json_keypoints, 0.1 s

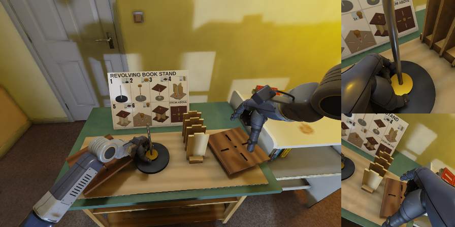R 406 -230 285, 0 17 -99, 100 1 0, 72, tips 15 -12 123, 15 105 124, 6 44 74, -10 40 67, -22 39 60. L 522 54 36, -9 -49 -87, -99 17 0, 31, tips 16 -15 124, 15 -80 126, 7 -43 68, -10 -41 60, -21 -40 54. Base. Camera 118 -7 606, 76 -5 -64, -7 -100 0
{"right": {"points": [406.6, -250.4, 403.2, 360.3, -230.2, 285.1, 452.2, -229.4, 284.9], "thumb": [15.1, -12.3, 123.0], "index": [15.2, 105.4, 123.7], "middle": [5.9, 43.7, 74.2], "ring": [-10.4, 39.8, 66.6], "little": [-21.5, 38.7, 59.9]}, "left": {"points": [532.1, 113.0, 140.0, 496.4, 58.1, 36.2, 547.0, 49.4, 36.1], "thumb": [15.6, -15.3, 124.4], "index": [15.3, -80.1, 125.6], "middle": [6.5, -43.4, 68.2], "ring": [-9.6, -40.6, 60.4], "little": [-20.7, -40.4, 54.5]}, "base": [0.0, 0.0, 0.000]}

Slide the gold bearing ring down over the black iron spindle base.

{"right": {"points": [406.8, -250.5, 403.1, 360.6, -230.4, 285.0, 452.3, -229.5, 284.8], "thumb": [14.9, -12.0, 123.1], "index": [15.0, 105.7, 124.2], "middle": [6.2, 43.9, 74.4], "ring": [-10.4, 39.7, 66.8], "little": [-21.2, 38.7, 59.7]}, "left": {"points": [532.3, 113.1, 139.4, 503.4, 57.1, 35.6, 540.7, 50.8, 35.5], "thumb": [15.7, -17.5, 124.4], "index": [15.3, -78.9, 125.5], "middle": [6.6, -44.1, 67.5], "ring": [-10.5, -41.3, 60.1], "little": [-21.1, -40.1, 54.7]}, "base": [0.0, -0.1, 0.000]}
